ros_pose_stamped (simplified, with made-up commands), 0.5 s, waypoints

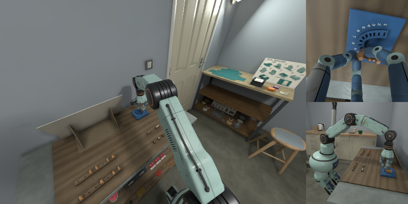R 584 -190 78, -4 -3 -100, 93 -37 -2, 12, tips 0 -10 146, 20 12 146, -8 4 147. Base. Camera 41 154 650, 60 -51 -61, -64 -77 0
pose: {position: {x: 0.5843, y: -0.1898, z: 0.0782}, orientation: {x: 0.828, y: 0.560, z: -0.024, w: 0.003}}
gripper: {position: 0.0116}
thumb: {thumb_x: 0.0000, thumb_y: -0.0098, thumb_z: 0.1465}
index: {index_x: 0.0197, index_y: 0.0118, index_z: 0.1464}
middle: {middle_x: -0.0078, middle_y: 0.0037, middle_z: 0.1465}
base: {forward: 0.0000, left: 0.0000, turn_left: 0.000}

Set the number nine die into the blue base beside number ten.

pose: {position: {x: 0.5859, y: -0.1911, z: 0.0642}, orientation: {x: 0.828, y: 0.560, z: -0.023, w: 0.003}}
gripper: {position: 0.0094}
thumb: {thumb_x: 0.0000, thumb_y: -0.0085, thumb_z: 0.1460}
index: {index_x: 0.0194, index_y: 0.0111, index_z: 0.1461}
middle: {middle_x: -0.0064, middle_y: 0.0038, middle_z: 0.1457}
base: {forward: 0.0001, left: -0.0002, turn_left: 0.000}
